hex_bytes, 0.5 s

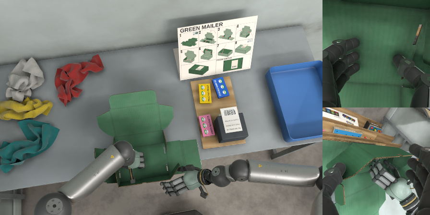R 56 1215 95, -71 70 2, -52 -50 -69, 99, tips 0 -59 145, 23 57 147, 0 57 147, -23 57 147. L -127 1282 167, 0 100 0, -99 1 -16, 52, tips 0 36 145, 23 -34 146, 0 -34 146, -23 -34 147. Base. Camera 1302, 0 95 32, 100 0 0

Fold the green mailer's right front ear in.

67A907B0280080080035E80080080080080080080080080080080080080080080080080080092F800800800800800800800800800800800800800800800
